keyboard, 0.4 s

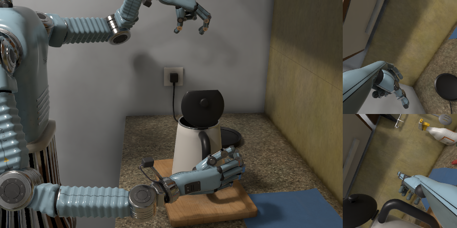R 118 458 924, 16 -24 96, 98 -4 -18, 0, tips 66 133 68, 24 123 113, 5 129 120, -14 121 115, -34 106 97. L 62 209 1380, -3 92 38, -100 -1 -6, 69, tips 16 -46 128, 26 -132 127, 7 -132 127, -9 -63 72, -21 -60 63. Camera 635, 0 36 93, 100 0 0

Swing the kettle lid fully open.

R> d15 r20 s59 L> x1
